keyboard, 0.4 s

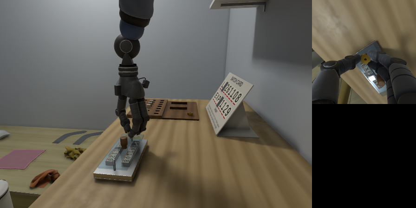R -87 259 613, -1 100 0, 70 0 -72, 16, tips 0 -19 176, 15 18 178, -15 21 178. Base. Camera 1122, 0 27 96, 100 1 0

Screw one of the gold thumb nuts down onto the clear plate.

> d2 w1 e41 x15 thumb 0 3 -1 index 0 -1 0 middle 0 -1 0
